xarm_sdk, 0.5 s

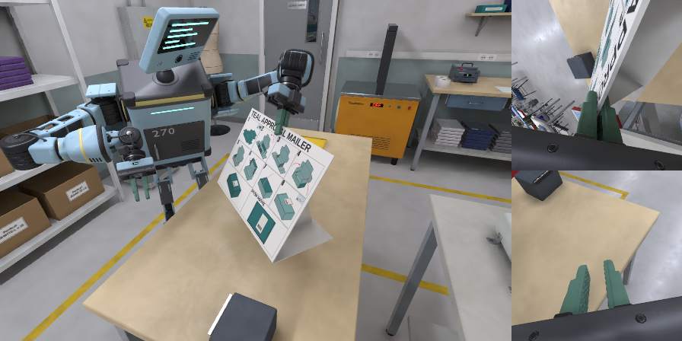R 500 -168 158, 76 -1 -65, -1 -100 1, 20. L 648 246 361, 46 -44 -77, -5 85 -52, 3. Base. Camera 1272 -82 650, -80 32 -51, 39 92 -2
right.set_servo_cartesian([500.1, -168.3, 157.7, 179.6, -49.7, -0.2])
right.set_gripper_position(151)
left.set_servo_cartesian([648.4, 245.9, 361.0, -146.1, 21.8, -162.9])
left.set_gripper_position(21)
base.move(0.0, 0.0, 0.0)

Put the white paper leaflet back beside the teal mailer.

right.set_servo_cartesian([499.9, -168.5, 157.9, 179.6, -49.7, -0.2])
left.set_servo_cartesian([606.6, 168.8, 361.5, -145.7, 22.1, -193.9])
left.set_gripper_position(0)
